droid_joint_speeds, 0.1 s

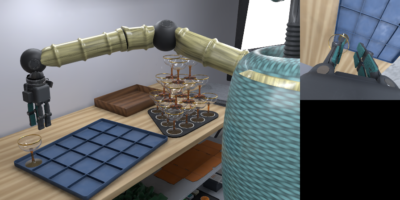R joints 109 -9 71 61 -67 -79 -34, 815 309 184, 9 1 -100, -98 -15 -9, 36. Torso joints 565. Camera -215 770 631, 66 -67 -34, -72 -69 -3

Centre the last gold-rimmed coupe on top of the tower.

[-0.13, -0.20, -0.04, -0.28, -0.02, 0.02, -0.06, 0.68, 0.004]
